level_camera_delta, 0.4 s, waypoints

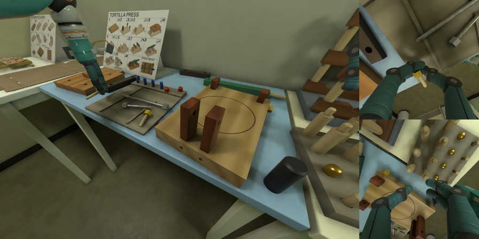R 297 82 173, 0 100 5, 10 5 -99, 27, tips 0 -22 145, 12 21 147, -12 22 147. L -271 188 387, 6 100 -5, 48 -7 -87, 1, tips 0 12 143, 12 4 142, -12 -17 146. Base. Head 0 40. Camera 243, 0 64 77, 100 0 0

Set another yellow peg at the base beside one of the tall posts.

R500501500500500500500t500500500i500500500m500500500 L500491500500500500499t500484493i500506497m500521492 B500500501 E500500
